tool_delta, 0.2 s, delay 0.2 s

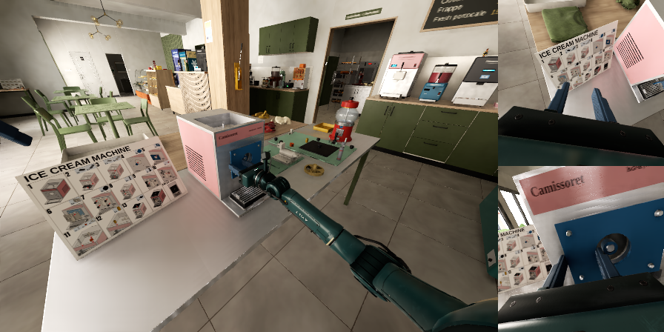R -45 331 582, -67 0 74, 74 -1 67, 52. L -471 118 303, -13 77 63, 98 0 20, 43. Base. Camera 530, 0 50 86, 100 0 0

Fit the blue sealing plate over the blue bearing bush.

R500500510500500500490 L500500500 B500500500
